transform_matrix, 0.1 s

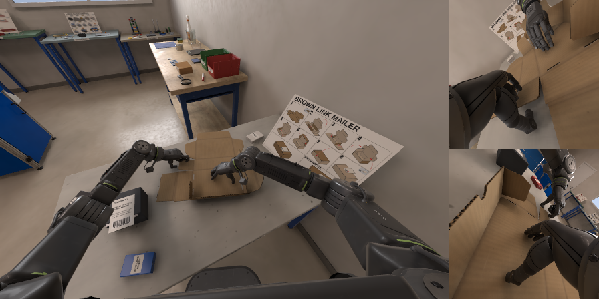R 491 -25 13, 2 2 -100, 31 95 3, 81, tips 13 -7 102, 18 90 104, 3 90 105, -10 89 102, -23 88 86. L 595 173 9, 8 -25 -97, -29 92 -26, 28, tips 13 -11 90, 13 -68 91, 5 -37 62, -8 -34 55, -18 -33 50. Base. Camera 130 -6 609, 68 -5 -74, -7 -100 0
right matrix: -0.950 0.312 0.016 0.491 0.312 0.950 0.022 -0.025 -0.009 0.026 -1.000 0.013; gripper: 0.081; thumb: 0.013 -0.007 0.102; index: 0.018 0.090 0.104; middle: 0.003 0.090 0.105; ring: -0.010 0.089 0.102; little: -0.023 0.088 0.086
left matrix: -0.956 -0.285 0.075 0.595 -0.295 0.923 -0.246 0.173 0.001 -0.258 -0.966 0.009; gripper: 0.028; thumb: 0.013 -0.011 0.090; index: 0.013 -0.068 0.091; middle: 0.005 -0.037 0.062; ring: -0.008 -0.034 0.055; little: -0.018 -0.033 0.050
base: 0.000 0.000 0.000

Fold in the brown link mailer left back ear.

right matrix: -0.950 0.311 0.001 0.491 0.311 0.950 -0.001 -0.026 -0.002 -0.001 -1.000 0.003; thumb: 0.012 -0.007 0.102; index: 0.017 0.090 0.104; middle: 0.003 0.092 0.106; ring: -0.010 0.090 0.102
left matrix: -0.956 -0.285 0.074 0.598 -0.295 0.923 -0.246 0.161 0.001 -0.257 -0.966 0.004; little: -0.018 -0.033 0.049
